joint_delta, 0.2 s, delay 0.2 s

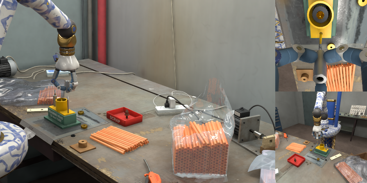R joints -17 25 3 103 -1 53 51, 485 152 151, -1 0 -100, 87 -50 -1, 11, tips 0 -15 131, 12 6 132, -11 6 132. Torso joints 480. Base. Camera -387 -1312 718, 61 72 -32, 77 -64 2

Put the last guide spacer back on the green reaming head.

R500509499507499483499489t500505497i492496495m507495495 B500500500
